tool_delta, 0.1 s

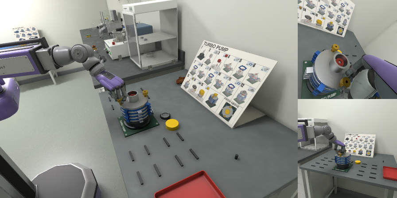R -164 363 585, -1 100 0, 92 1 -40, 17, tips 14 31 121, 24 63 123, 6 63 122, -8 31 77, -18 32 69. Base. Camera 516, -6 54 84, 99 11 0

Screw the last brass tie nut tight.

R500501500500500557484t507536481i497479493m499482491r500499496l502499496 B500500500
